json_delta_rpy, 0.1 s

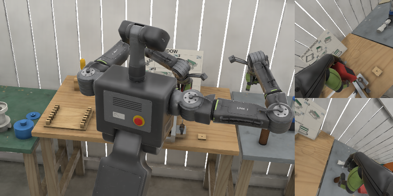R 420 -394 301, 1 1 -100, 100 -1 1, 10, tips 18 29 106, 18 65 108, 6 43 74, -10 40 66, -21 39 60. L 353 -120 223, -1 0 -100, -100 -5 1, 36, tips 14 -21 124, 21 -72 125, 4 -72 125, -12 -67 121, -27 -69 109. Base. Camera -1128 -482 1134, 80 30 -52, 37 -93 3

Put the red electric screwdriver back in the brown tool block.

{"right": {"position": {"x": 0.3, "y": 0.2, "z": -0.1}}, "left": {"position": {"x": -0.1, "y": 0.4, "z": 1.7}, "grip": 0.22}}
